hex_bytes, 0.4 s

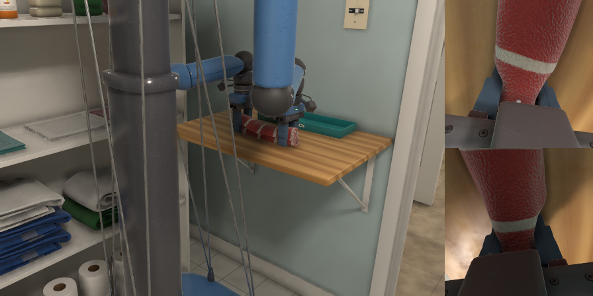R 209 432 1230, -1 100 -1, 71 1 70, 37. L 73 432 1370, 0 100 0, -71 0 -70, 40. Base. Camera 447, 0 35 94, 100 -1 0

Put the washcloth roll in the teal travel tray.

7F59135EC7AE8077FEA5680070960382C8077F8A01800800800
